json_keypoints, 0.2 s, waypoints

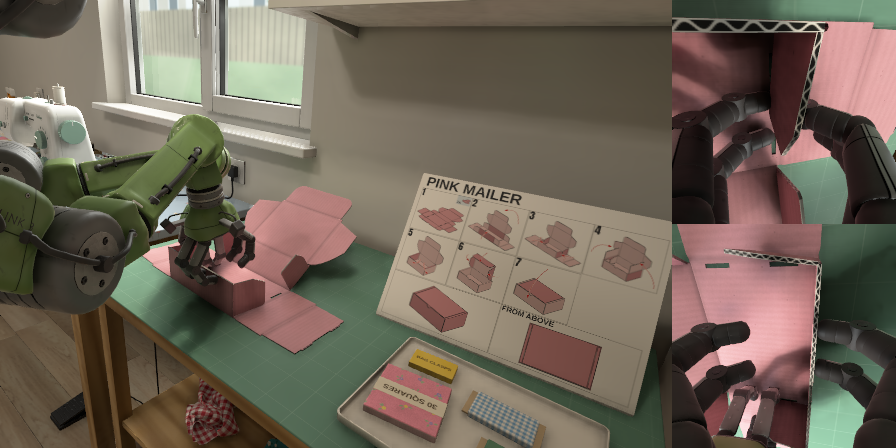R 412 -17 62, 21 0 -98, -98 0 -21, 48, tips 18 -32 131, 18 32 131, -18 32 131, -18 -32 131. L 458 136 15, 6 23 -97, -1 97 23, 0, tips 18 -2 137, 18 -17 140, -18 -16 142, -18 36 147. Base. Camera 8 -584 417, 75 57 -33, 63 -77 9
{"right": {"points": [387.5, -16.2, 178.9, 445.4, -16.5, 68.5, 378.9, -16.7, 54.5], "thumb": [18.3, -32.3, 130.5], "index": [18.4, 31.7, 130.7], "middle": [-18.4, 32.0, 130.6], "ring": [-18.4, -32.4, 130.6]}, "left": {"points": [450.7, 107.6, 131.2, 458.1, 145.5, 17.2, 458.3, 126.0, 12.5], "thumb": [18.2, -1.7, 137.4], "index": [18.4, -16.6, 140.0], "middle": [-18.4, -16.0, 142.2], "ring": [-18.4, 36.0, 146.6]}, "base": [0.0, 0.0, 0.000]}

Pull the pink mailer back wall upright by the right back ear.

{"right": {"points": [388.5, -16.2, 178.5, 445.7, -16.5, 67.9, 380.4, -16.6, 54.3], "index": [18.4, 30.4, 130.5], "middle": [-18.4, 30.3, 130.6], "ring": [-18.4, -32.3, 130.9]}, "left": {"points": [448.8, 106.8, 121.1, 454.9, 145.8, 7.3, 455.2, 126.4, 2.5], "thumb": [18.2, -11.3, 129.9], "index": [18.4, -25.9, 144.4], "middle": [-18.4, -27.2, 146.4], "ring": [-18.4, 35.5, 146.4]}, "base": [0.0, -0.1, -0.001]}
